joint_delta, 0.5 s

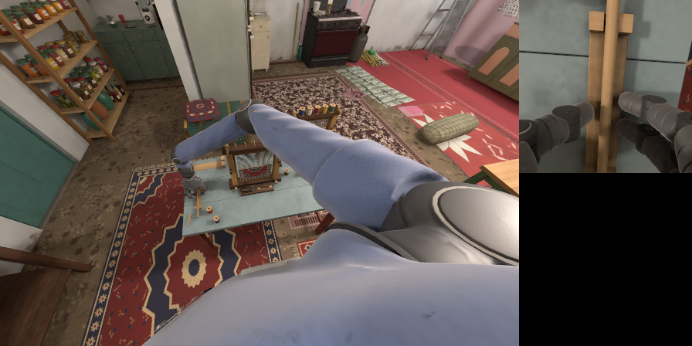R joints 74 2 -119 64 -54 -2 77, 782 115 28, 1 5 -100, 20 98 5, 24, tips 0 -23 177, 15 23 178, -15 23 178. Torso joints 909. Base. Head -23 53. Camera 127 -32 995, 54 -23 -81, -40 -92 0

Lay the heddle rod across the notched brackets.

R500500500500500500500482t500510500i500491500m500491500 B500500500 E500500
